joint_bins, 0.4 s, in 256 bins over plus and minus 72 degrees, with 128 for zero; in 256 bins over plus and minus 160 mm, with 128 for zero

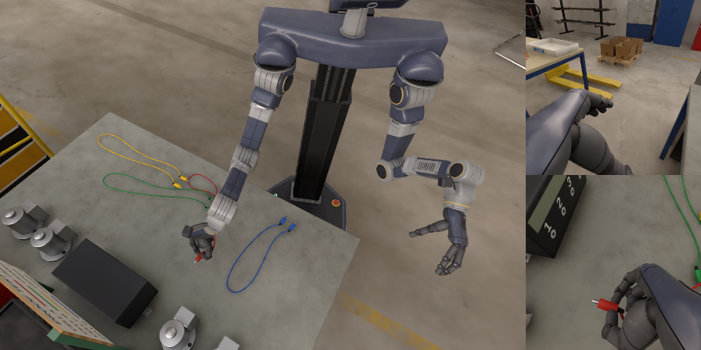R joints 25 37 -21 77 -8 -99 125, 574 -363 890, 55 13 -83, -46 -78 -42, 2, tips 18 34 106, 19 57 108, 6 45 62, -10 44 55, -22 42 51. L joints 25 21 4 115 32 -86 19, 512 275 1037, 37 -52 -77, -89 -43 -14, 96, tips 15 12 123, 21 -106 124, 4 -106 125, -13 -107 122, -28 -104 102. Torso joints 612. Base. Camera 877 -133 1838, -56 -8 -82, -15 99 1

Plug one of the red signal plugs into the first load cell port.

128 128 128 129 128 128 128 0 128 128 128 128 128 128 128 128 128 128 128 128 128 128 128 128 128 128 128 128 128 128 255 128 128 128 128 128 128 128 128 128 128 128 128 128 128 128 128 153 97 143
